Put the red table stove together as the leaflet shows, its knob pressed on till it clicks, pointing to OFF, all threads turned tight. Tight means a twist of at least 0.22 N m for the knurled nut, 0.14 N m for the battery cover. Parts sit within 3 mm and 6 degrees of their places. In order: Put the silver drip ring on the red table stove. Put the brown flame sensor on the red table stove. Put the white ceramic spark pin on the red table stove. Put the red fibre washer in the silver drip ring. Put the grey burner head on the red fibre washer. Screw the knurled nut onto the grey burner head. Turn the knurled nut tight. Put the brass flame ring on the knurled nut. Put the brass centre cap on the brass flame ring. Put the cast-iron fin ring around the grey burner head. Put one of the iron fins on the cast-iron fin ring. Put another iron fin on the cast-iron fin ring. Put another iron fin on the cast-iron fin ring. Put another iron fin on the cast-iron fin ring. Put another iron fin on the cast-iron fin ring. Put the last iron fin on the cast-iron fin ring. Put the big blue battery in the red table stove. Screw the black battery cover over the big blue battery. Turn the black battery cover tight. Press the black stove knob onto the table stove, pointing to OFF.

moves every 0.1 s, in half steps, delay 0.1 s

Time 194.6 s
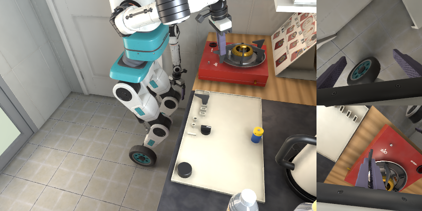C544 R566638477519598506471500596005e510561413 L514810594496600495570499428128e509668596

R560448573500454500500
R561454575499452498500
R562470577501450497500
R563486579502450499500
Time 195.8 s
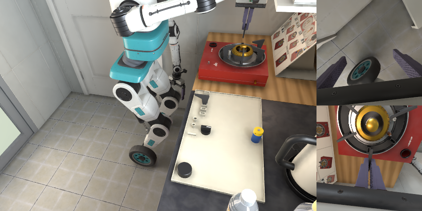C544 R602640521505598520404499528005e537579465 L514810594496600495570499428128e509668596

R502530499
R501510497
hold
hold
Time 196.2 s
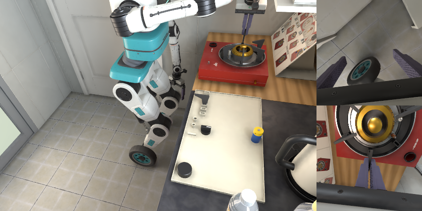C544 R602644521506598520404500529005e537581464 L514810594496600495570499428128e509668596

hold
R499502498
R499508498
R500510500
R500508500
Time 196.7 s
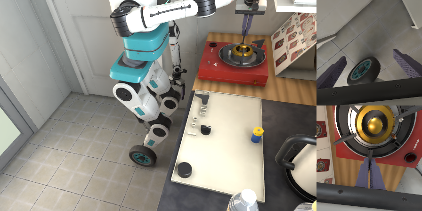C544 R602646521506598520404500529005e537581463 L514810594496600495570499428128e509668596

R500506500
R500506500
R500508500
R500510500
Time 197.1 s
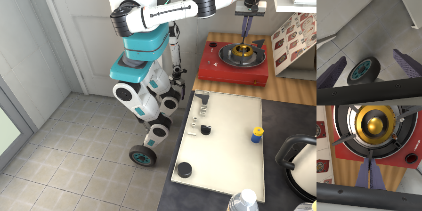C544 R602647521506598519404500529005e537582463 L514810594496600495570499428128e509668596

R500510500
R500510500
R500510500
R500508500
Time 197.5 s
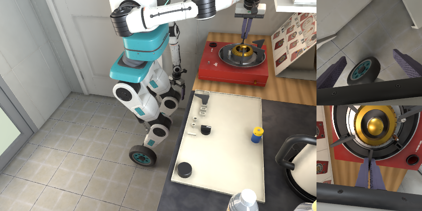C544 R602650521506598520404500529005e537583463 L514810594496600495570499428128e509668596

hold
R500504500
hold
hold
R500502500500500500510
R500500500500500500512
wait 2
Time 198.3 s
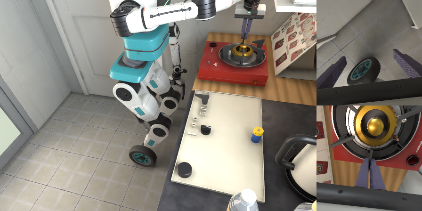C544 R602650521506598520404500529014e537584463 L514810594496600495570499428128e509668596

R500498500
hold
hold
hold
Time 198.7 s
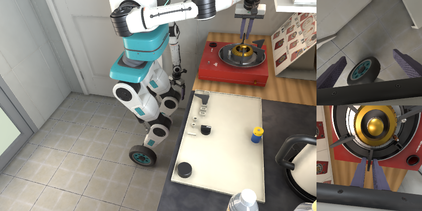C544 R602650521506598520404500529017e537583463 L514810594496600495570499428128e509668596

R500476500
R499452498
R495452494500504500500
R489468481498510501500
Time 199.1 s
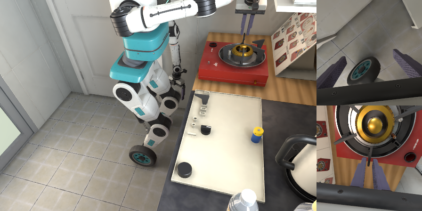C544 R602643520506598520404500529017e537581463 L514810594496600495570499428128e509668596

R473484458496520502500e488468439
R457496434496532502500
R445500420497540504500
R442500413495542504500
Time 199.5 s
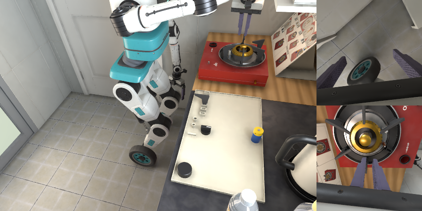C544 R593640507509598515414500550017e533572444 L514810594496600495570499428128e509668595

R439500412495542504500
R438502410496544506500
R439510412495544507500
R440520413495542507500
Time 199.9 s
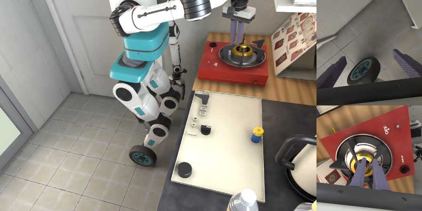C544 R581641490511599510432500573017e525568429 L514810594496600495570499428128e509668595

R441526415496542506500e450490438
R443528414496542506500
R441528415497542508500
R441528415497542508500
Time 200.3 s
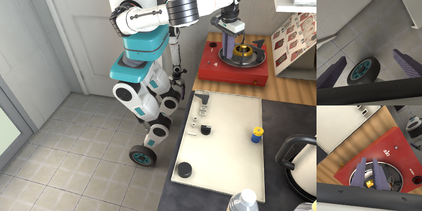C544 R568646471509600504459500591017e514566415 L514810594496600495570499428128e509668596

R441528415498542505500
R439528416498542505500
R439528416499542507500e433510455
R440528418499540507500
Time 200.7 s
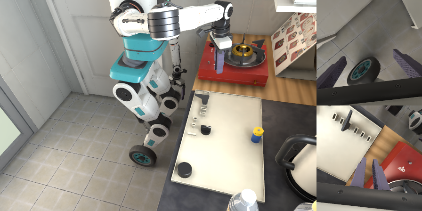C544 R553653449505600501495499600017e496569399 L515810594496600495570499428128e509668596

R441528420499540507500
R443528423499540507500
R454524438499532507500
R467520456500522504500
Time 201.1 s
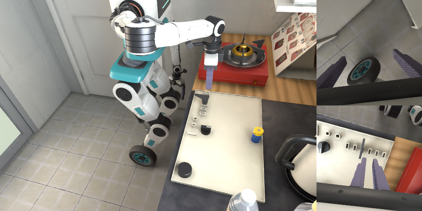C544 R542659434501600500522500598017e483574392 L514810594496600495570499428128e509668596

R484512477499510503500
hold
R500500500
R500500500500500500500
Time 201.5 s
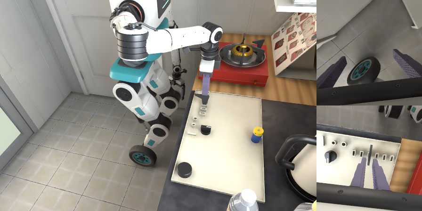C544 R539661430500600500528500596017e478577390 L514810594496600495570499428128e509668596

hold
R500502500
R500518500
R502536499
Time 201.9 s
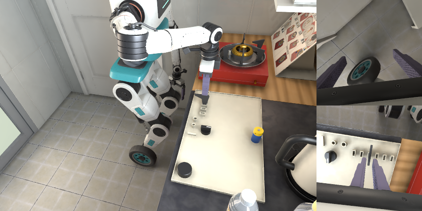C544 R539663430500600500528500596017e478577390 L514810594496600495570499428128e509668595

R502540499e512506501
R500532500 Le505498506
R500518500
hold
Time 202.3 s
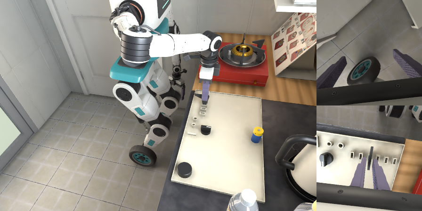C544 R539669430499600500528500596017e479578390 L515810594496600495569499428128e510667596

hold
R500500500500502500483
hold
hold
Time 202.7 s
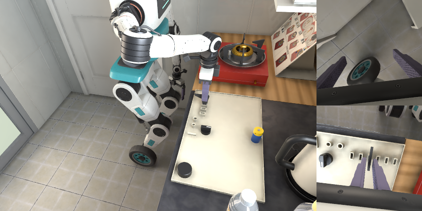C544 R539670430500600500529500596017e480579390 L515810594496600495570499428128e510667596

hold
hold
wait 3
R500488500
R500474500500498500500
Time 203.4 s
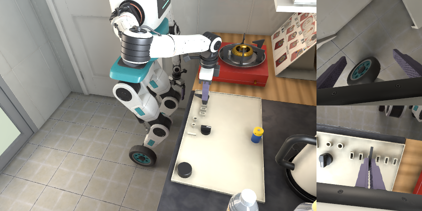C544 R539669430499600500529500596005e480579390 L514810594496600495570499428128e510667596

R503460505500494500500
R507450514500488500500
R519444540500468500500
R531442565500444500500e555462527
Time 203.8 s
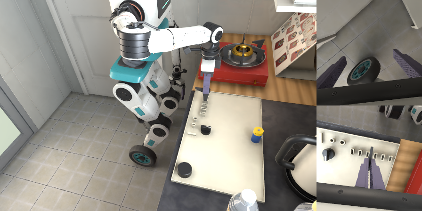C544 R541658434500600500516500599005e481575392 L514810594496600495570499428128e510667596

R538446579500430500500e569458537
R541450585500424500500
R542452586500424500500
R543452588500424500500
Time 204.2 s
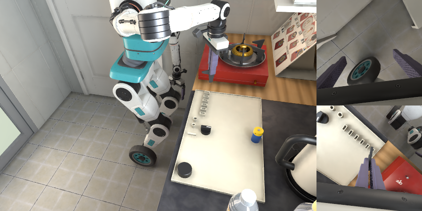C544 R549648450500600499467501594005e493568398 L514810594496600495569499428128e510667596

R544452590502422499500
R541454589503422501500
R542454586500422500500e561482566
R543454588500422500500e557482572
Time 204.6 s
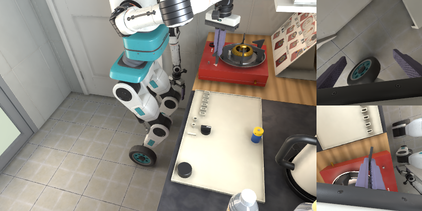C544 R559636472499600499415500553005e512563415 L515810594496600495569499428128e510667596

R545458592502420499500e556492575
R545468592502418499500e554500578
R545480594502418499500
R546490595501416497500
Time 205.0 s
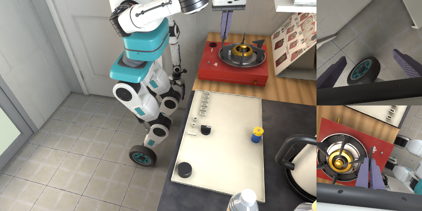C544 R568629491499600499400499501005e522562428 L514810594496600495570499428128e509668596

R544500590499420498500
R541512580499428498500
R534540566502440499500
R527566551501452497500
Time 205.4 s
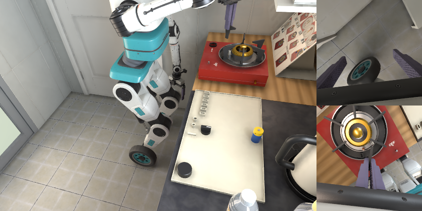C544 R577630510499600499416499445005e532566449 L514810594496600495570499428128e510668596

R517570530501472497500
R507556510
R502532499
R499510498500500500500
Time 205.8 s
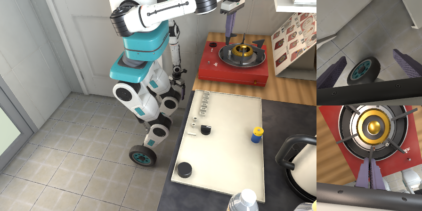C544 R580644516500600500427500432005e535574455 L514810594496600495570499428128e510668596

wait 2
R500500500
R500504500
R500510500
R500510500
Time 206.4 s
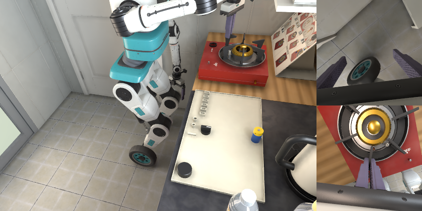C544 R580645515500600499427500431005e536576455 L514810594496600495570499428128e510668596

R500508500
R500508500
R500510500
R500512500
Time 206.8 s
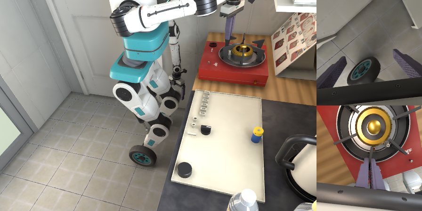C544 R580647516500600499427500431005e536577455 L514810594496600495570499428128e510667596

R500512500
R500510500
R500510500
R499508498
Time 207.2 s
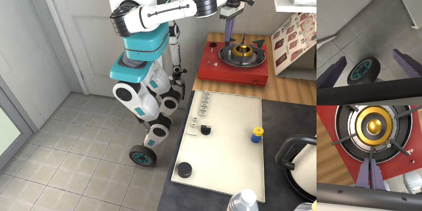C544 R580649516500600500427500432005e536578455 L514810594496600495570499428128e510668596

hold
hold
R500502500500500500510
R500500500500500500512
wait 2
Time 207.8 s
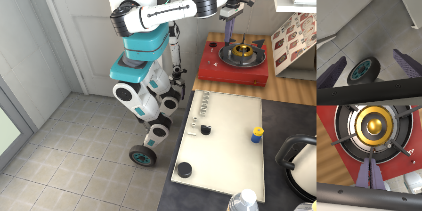C544 R580650516500600500427500432005e536578455 L514810594496600495570499428128e510668596

hold
hold
hold
R499476498
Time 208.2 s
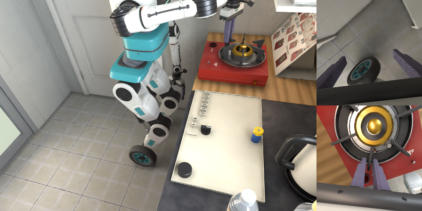C544 R580650516500600500427500432017e536578455 L514810594496600495570499428128e510668596

R499454494500498500528
R496456469
R491470440500496500500
R487482413500494500500e478482422
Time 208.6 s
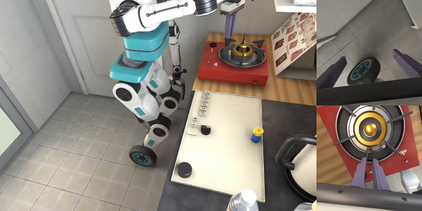C544 R579641509501600500428500430017e534574448 L514810594496600495570499428128e510668596

R483494397500492500500e470488410
R482500391500492500500
R485504392499494503500
R488512393499494503500
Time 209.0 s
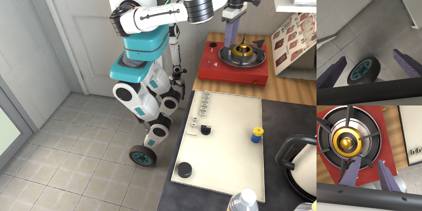C544 R576641488502600500432501427045e528572432 L514810594496600495570499428128e509668596

R488518393499492503500
R490520392498492501500
R494520392498492501500
R497520393500494500500e455512449
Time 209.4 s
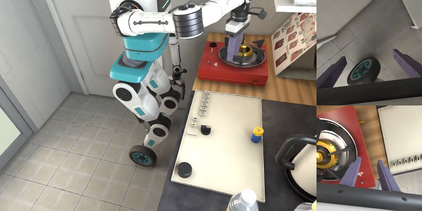C544 R573645461501600500437500422045e516577412 L514810594496600495570499428128e509668596

R499520394500494500500
R501520393498492501500
R505522391498492501500
R507520392498494501500
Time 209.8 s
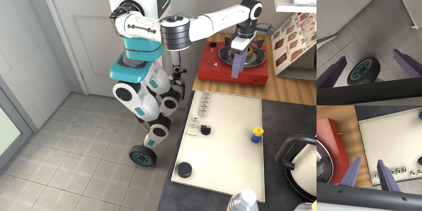C544 R574650437500600500442500419045e506580403 L514810594496600495570499428128e509668596

R508518394500494500500
R510520393500494500500
R512520392498494501500
R515518393497492499500
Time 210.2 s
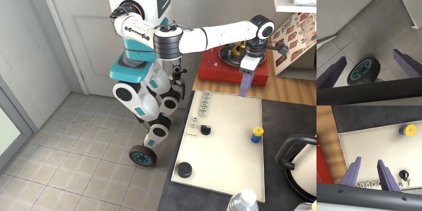C544 R575654415500600501445501416045e502584399 L514810594496600495570499428128e509668596

R515518395497492499500e505508502
R518518396499494498500e516508510
R518518400499494498500
R514516415497494499500
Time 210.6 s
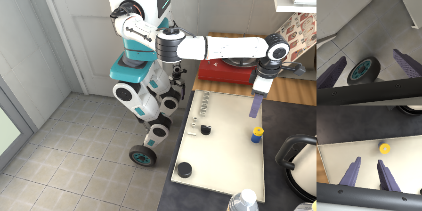C544 R579658392500600501450501414045e504586400 L514810594496600495570499428128e509668596

R513510440497496499500
R507504470
hold
R502500499
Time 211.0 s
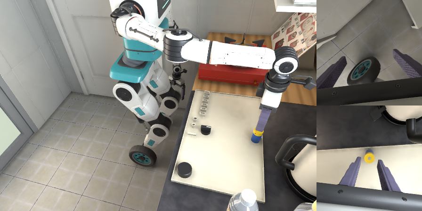C544 R580660381500600501452501412045e509589404 L514810594496600495570499428128e509668596

hold
R503504501
R500520500
R498538501
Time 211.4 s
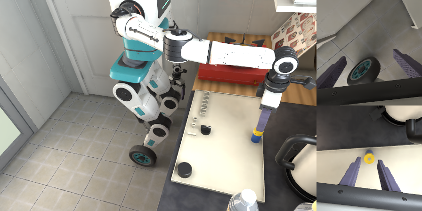C544 R581661381500600500452500412045e509589404 L514810594496600495570499428128e509668596

R497540499
R500532500
R500518500
hold
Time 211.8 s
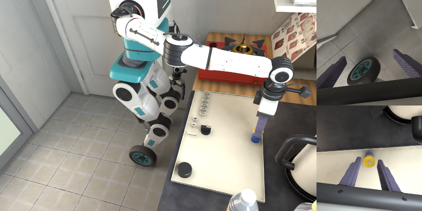C544 R580669381500600500452500412045e509593404 L514810594496600495570499428128e509668596

hold
R500500500500500500460
R500500500500500500460
R500500500500500500460
hold
R500500500500500500468
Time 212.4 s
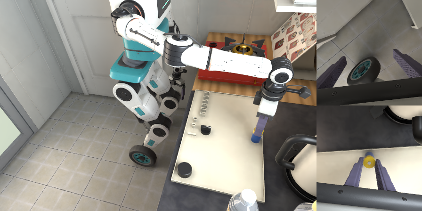C544 R580669381500600500452500412032e509593404 L514810594496600495570499428128e509668596

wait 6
R500480513
R497458530
R495448558
R491452587
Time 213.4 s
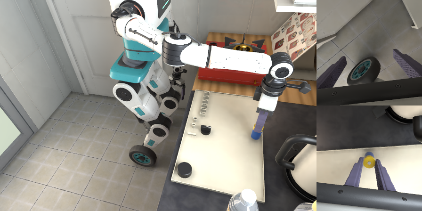C544 R580663385501600499452500412032e506589401 L514810594496600495570499428128e509668596

R491458600
R489462605
R489464605e499474503
R491464605
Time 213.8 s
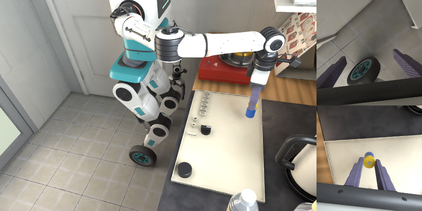C544 R578655404501600499452499412032e503585400 L514810594496600495570499428128e509668596

R490464607
R489464605
R491464605
R491464605
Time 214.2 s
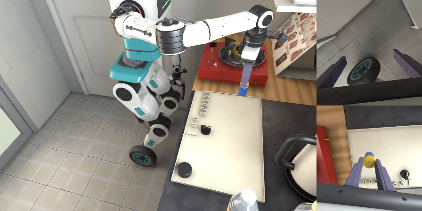C544 R576647428501600499452500412032e505580402 L514810594496600495570499428128e509668596

R491466605e531472532
R491464605
R490464603
R490466603
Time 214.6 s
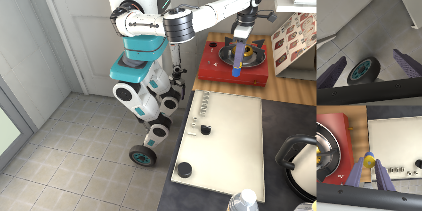C544 R573638454500600500452500412032e514573411 L514810594496600495570499428128e509668596

R490466603
R491464605
R490466603e532470562
R491470600
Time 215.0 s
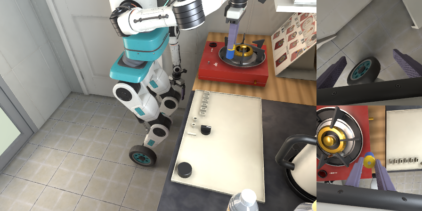C544 R571631474500600500452500412032e520569420 L514810594496600495570499428128e509668596

R492480597
R491494596
R493514590
R493532586
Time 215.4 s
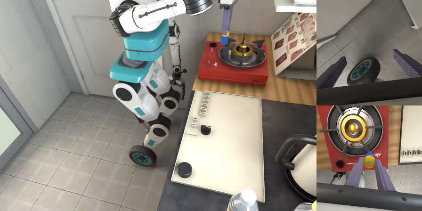C544 R569628499500600500452500412032e528565439 L515810594496600495570499428128e510667596

R492544588
R492548593
R491552596
R492554588
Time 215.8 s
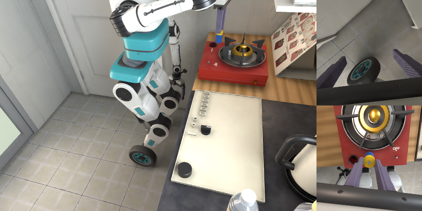C544 R567636517500600499452499412032e533568450 L514810594496600495570499428128e510667596

R493548568e509518560
R496538546
R498522523
hold
